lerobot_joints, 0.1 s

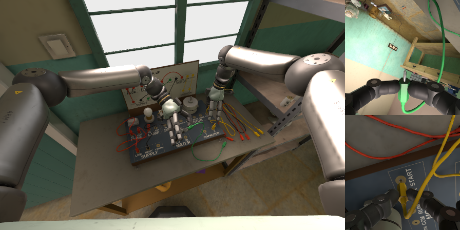R joints 95 22 -116 56 -71 27 -60, 654 -216 87, -8 14 -99, -99 -11 7, 7, tips 0 -13 144, 23 87 141, 0 11 146, -23 80 144. L joints 89 20 -104 81 -46 60 -35, 443 -75 190, -64 -63 -45, 77 -54 -34, 8, tips 0 15 129, 23 -95 136, 0 -10 131, -23 -96 135. Torso joints 755. Base. Head -1 50. Camera 134 -2 657, 64 -1 -77, -2 -100 0
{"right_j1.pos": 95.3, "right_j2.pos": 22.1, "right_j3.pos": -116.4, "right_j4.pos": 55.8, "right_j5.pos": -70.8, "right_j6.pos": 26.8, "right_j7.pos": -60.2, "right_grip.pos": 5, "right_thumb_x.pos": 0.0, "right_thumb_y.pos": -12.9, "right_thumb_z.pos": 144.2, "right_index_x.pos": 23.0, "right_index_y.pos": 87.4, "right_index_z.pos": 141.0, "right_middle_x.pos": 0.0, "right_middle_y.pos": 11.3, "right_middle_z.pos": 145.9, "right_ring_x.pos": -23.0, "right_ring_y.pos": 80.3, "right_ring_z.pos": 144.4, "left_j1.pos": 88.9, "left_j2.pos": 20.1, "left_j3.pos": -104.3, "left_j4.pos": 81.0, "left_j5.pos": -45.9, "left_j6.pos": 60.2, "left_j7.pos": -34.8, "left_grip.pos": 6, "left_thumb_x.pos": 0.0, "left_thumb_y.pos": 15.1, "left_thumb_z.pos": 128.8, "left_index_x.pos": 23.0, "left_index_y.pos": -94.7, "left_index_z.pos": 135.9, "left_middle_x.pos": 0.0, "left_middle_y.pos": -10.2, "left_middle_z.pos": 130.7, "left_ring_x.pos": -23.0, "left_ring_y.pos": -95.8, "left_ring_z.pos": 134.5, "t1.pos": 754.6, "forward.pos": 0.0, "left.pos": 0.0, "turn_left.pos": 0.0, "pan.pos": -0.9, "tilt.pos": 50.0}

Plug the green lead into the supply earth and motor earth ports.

{"right_j1.pos": 94.6, "right_j2.pos": 21.8, "right_j3.pos": -116.5, "right_j4.pos": 55.4, "right_j5.pos": -70.3, "right_j6.pos": 26.6, "right_j7.pos": -60.2, "right_grip.pos": 0, "right_thumb_x.pos": 0.0, "right_thumb_y.pos": 7.3, "right_thumb_z.pos": 134.4, "right_index_x.pos": 23.0, "right_index_y.pos": 87.3, "right_index_z.pos": 141.1, "right_middle_x.pos": 0.0, "right_middle_y.pos": -20.6, "right_middle_z.pos": 126.9, "right_ring_x.pos": -23.0, "right_ring_y.pos": 80.4, "right_ring_z.pos": 144.4, "left_j1.pos": 88.9, "left_j2.pos": 20.1, "left_j3.pos": -104.3, "left_j4.pos": 80.9, "left_j5.pos": -45.9, "left_j6.pos": 60.2, "left_j7.pos": -34.8, "left_grip.pos": 0, "left_thumb_x.pos": 0.0, "left_thumb_y.pos": 12.6, "left_thumb_z.pos": 127.6, "left_index_x.pos": 23.0, "left_index_y.pos": -98.2, "left_index_z.pos": 133.1, "left_middle_x.pos": 0.0, "left_middle_y.pos": -4.0, "left_middle_z.pos": 127.1, "left_ring_x.pos": -23.0, "left_ring_y.pos": -95.9, "left_ring_z.pos": 134.4, "t1.pos": 754.6, "forward.pos": 0.1, "left.pos": 0.1, "turn_left.pos": 0.0, "pan.pos": -0.9, "tilt.pos": 50.0}
